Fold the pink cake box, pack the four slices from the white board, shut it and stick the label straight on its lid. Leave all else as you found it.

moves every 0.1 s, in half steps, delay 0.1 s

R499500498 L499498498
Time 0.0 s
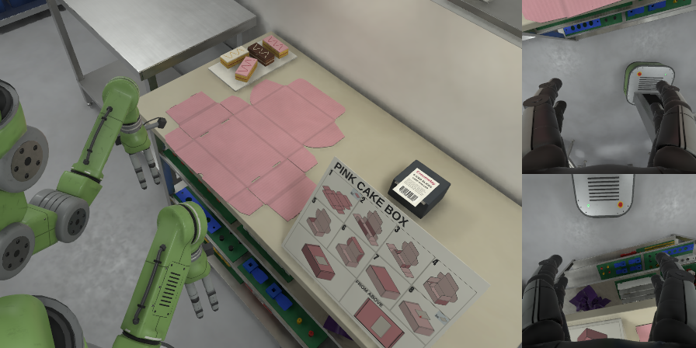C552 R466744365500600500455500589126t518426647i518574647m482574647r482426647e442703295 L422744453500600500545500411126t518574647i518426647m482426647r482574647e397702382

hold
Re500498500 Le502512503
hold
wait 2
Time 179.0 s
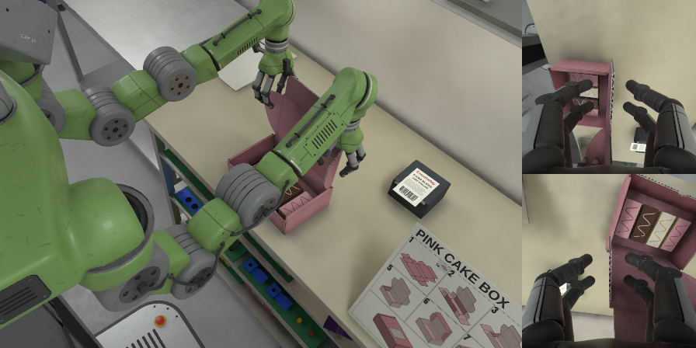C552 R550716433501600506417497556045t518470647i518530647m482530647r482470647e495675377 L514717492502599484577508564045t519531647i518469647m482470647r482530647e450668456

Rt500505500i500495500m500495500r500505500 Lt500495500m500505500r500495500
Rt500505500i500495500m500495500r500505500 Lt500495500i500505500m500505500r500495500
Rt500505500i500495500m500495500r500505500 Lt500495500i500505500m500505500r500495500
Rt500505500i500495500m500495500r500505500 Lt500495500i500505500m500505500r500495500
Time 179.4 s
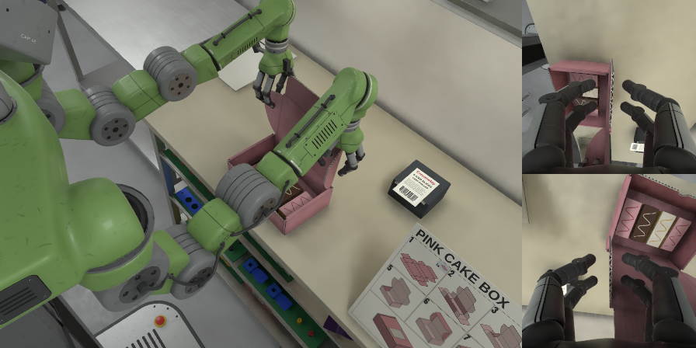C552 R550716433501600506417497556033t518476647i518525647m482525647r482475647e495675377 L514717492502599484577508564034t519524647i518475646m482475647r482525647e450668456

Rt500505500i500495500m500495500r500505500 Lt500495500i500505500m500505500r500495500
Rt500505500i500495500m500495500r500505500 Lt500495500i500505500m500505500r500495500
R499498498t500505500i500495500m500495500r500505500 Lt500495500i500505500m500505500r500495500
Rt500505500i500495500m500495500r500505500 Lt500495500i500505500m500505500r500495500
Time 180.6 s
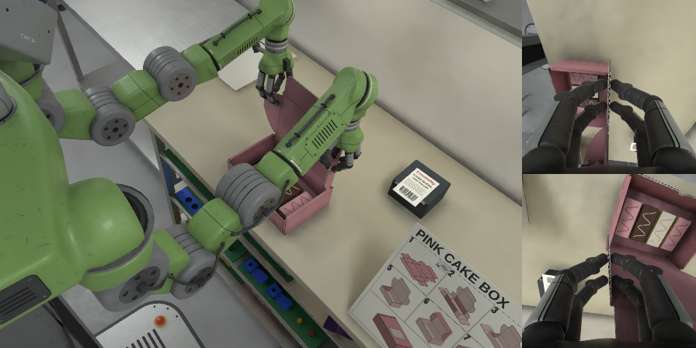C552 R550716433501600506417497556000t518493647i518509648m482509648r482492647e495675377 L514717492502599484577508564002t519509647i518491647m482491647r482509647e450668456

Rt500508495i500487493m500487493r500511494 Lt500492497i500507496m500508496r500492496
Rt500513493i500480490m500480490r500517491 Lt500487495i500513493m500515492r500485492
Rt500514493i500481490m500480490r500517491 Lt500485493i500519490m500520489r500480489
Li500518490
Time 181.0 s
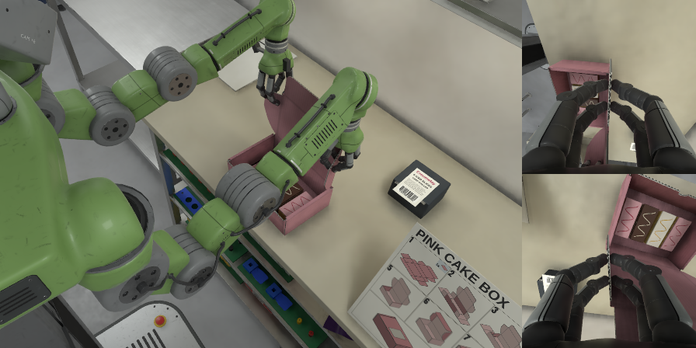C552 R550716433501600506417497556000t518493646i518507646m482508646r482494646e495675377 L514717492502599484577508564000t519507646i518493646m482493646r482507646e450668456

L495496496500496500500
R495498496502504499500 L491496489502478499500
R492498496502508496500 L485496484503456498500
R489500495504512495500 L481496479506444498500
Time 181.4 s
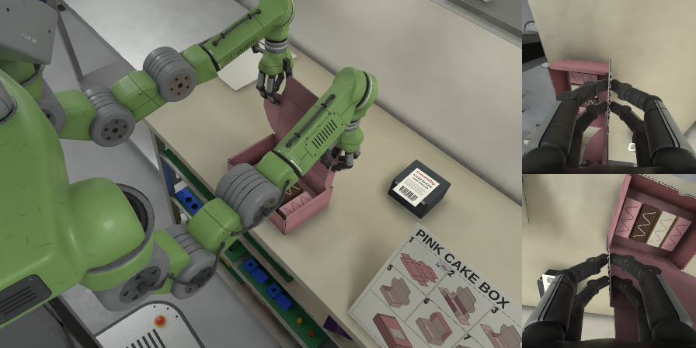C552 R550716433502600507418497557000t518493646i518507646m482508646r482494646e495676377 L513717491504599486570507571000t519507646i518494646m482493646r482507646e448670454

R487498494504512495500 L481496479506444498500
R486500493504512495500 L481496479505444497500
R487502494504512492500 L483498478504442495500
R487504494506514491500 L484500475506442494500
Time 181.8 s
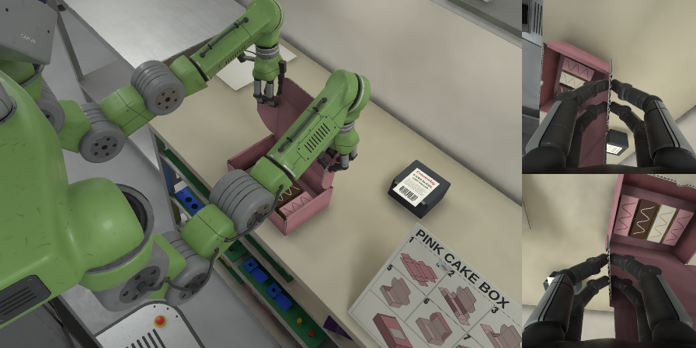C552 R548716432506599509423499564000t518493646i518507646m482508646r482494646e491679375 L510717487511599493537503593000t519507646i518494646m482493646r482506646e441675447

R486504493508514490500 L485502474506444491500
R482502490508514490500 L484502472504446488500
R479502490511516491500 L483502471504446488500
R479504490512516490500 L485502469506446487500
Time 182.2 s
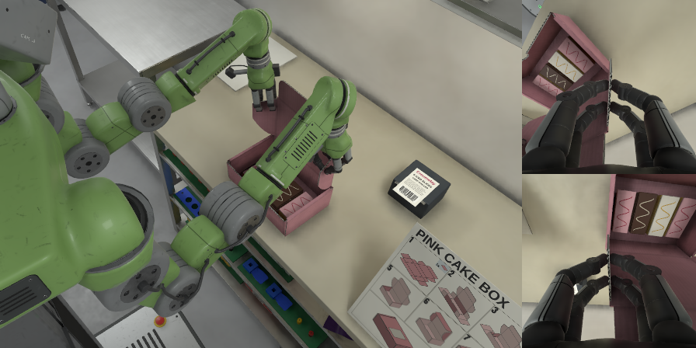C552 R545717431514598513430500571000t518493646i518507646m482507646r482494646e486685371 L507717483519598503498498600000t519507646i518494646m482493646r482506646e433682439

R481506489511516488500 L487504470505446485500
R479510490511516488500 L487508470503446483500
R479512490513516487500 L489508472503448479500
R478512488516516487500 L489510472503448476500
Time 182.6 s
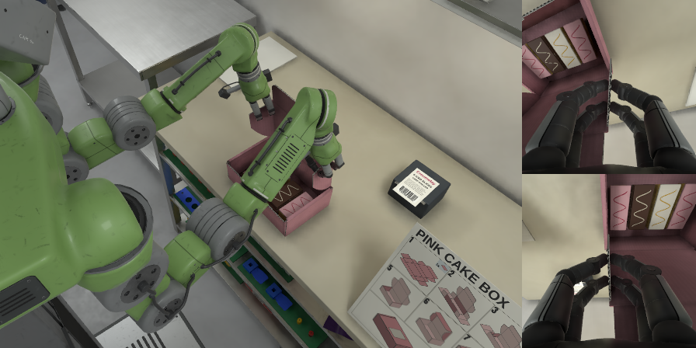C552 R542719430524595519439499579000t518494646i518507646m482507646r482494646e479693365 L505719478526595515460497591000t519507646i518494646m482493646r482506646e425689431

R478512488516516485500m500483491 L489510472503450476500i500517491m500520489r500483491
R475518488518512481500 L486516471507460474500
R473524484521508477500 L481522472513472472500
R470532479523504473500 L474530472518486469500
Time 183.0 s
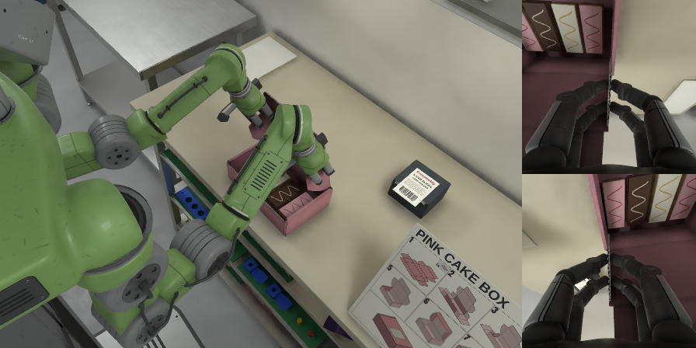C552 R538721428537589527447496585000t518494646i518507646m482507646r482493646e469703357 L502721473536589529433503574000t519507646i518494645m482493646r482507646e414697422

R469536478525502469500 L471536474521494467500
R469540478526500466500 L470538477526500466500t500486493m500518491
R471542478526498466500 L473542477527502468500
R476544482523498466500 L476544482528502470500
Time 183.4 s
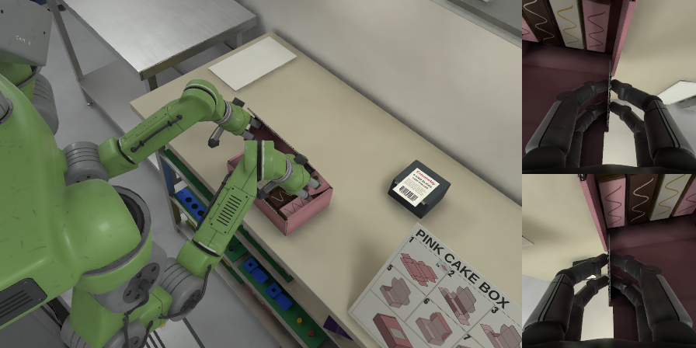C552 R532727423555573541447492585000t518494646i518507646m482507646r482493646e454717340 L497727468553573544431507572000t519507646i518494646m482493646r482507646e394709413

R481544486523498466500 L481544486526502471500
R484546487521498467500 L482546488526502471500
R484546487521498467500 L483548489526502471500
R485544488520498468500 L483546489525502472500
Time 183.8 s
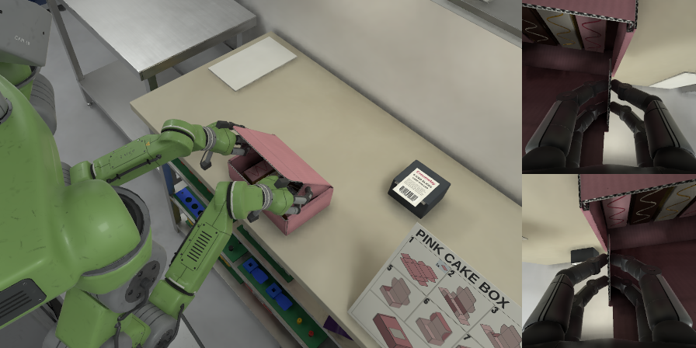C552 R529735420569552551445492583000t518493646i518507646m482507646r482493646e444724325 L493734465567551554433508574000t519507646i518494646m482493646r482507646e378716408

R485540488519498471500 L485542488522504476500
R490526492513498480500 L489530491516502485500
R493514497508498490500 L494518494509502492500
Li500517492m500519490
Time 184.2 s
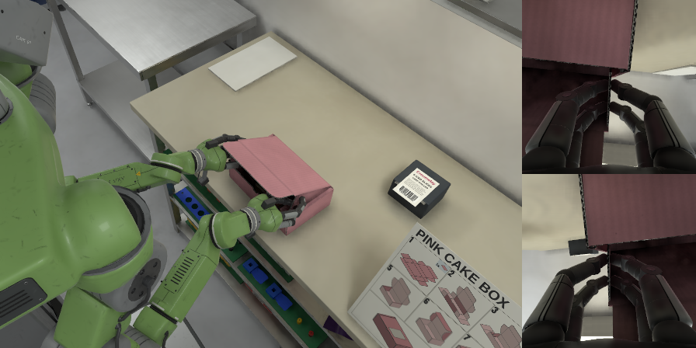C552 R527741418575534557442492581000t518493646i518507646m482507646r482493646e439726317 L491740464573533559435508576000t518507646i518494646m482493646r482507646e371720406

hold
hold
R500500500498498497500t500507497i500490496m500492497r500509496 L500504500501500502500t500493496i500509496m500510495r500491496
Rt500501500i500499500m500499500r500501500 L500504500502502503500t500501500i500501500m500501500r500499500
